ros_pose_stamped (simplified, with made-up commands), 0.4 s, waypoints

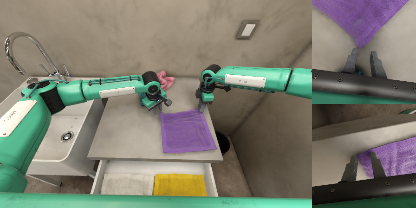R 611 -241 898, -10 -1 -99, -99 0 10, 28. L 578 0 907, 8 -14 -99, -58 80 -16, 27. Base. Camera 135 0 1463, 66 1 -75, 2 -100 0
right_pose: {position: {x: 0.6106, y: -0.2412, z: 0.8984}, orientation: {x: 0.707, y: -0.705, z: -0.033, w: 0.038}}
right_gripper: {position: 0.0283}
left_pose: {position: {x: 0.5782, y: -0.0001, z: 0.9065}, orientation: {x: -0.308, y: 0.948, z: -0.079, w: 0.016}}
left_gripper: {position: 0.0270}
base: {forward: 0.0000, left: 0.0000, turn_left: 0.000}

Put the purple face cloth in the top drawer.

right_pose: {position: {x: 0.6142, y: -0.2409, z: 0.9306}, orientation: {x: 0.708, y: -0.706, z: -0.015, w: 0.018}}
right_gripper: {position: 0.0400}
left_pose: {position: {x: 0.5755, y: 0.0079, z: 0.9426}, orientation: {x: -0.394, y: 0.918, z: -0.042, w: 0.005}}
left_gripper: {position: 0.0400}
base: {forward: -0.0001, left: 0.0000, turn_left: 0.000}
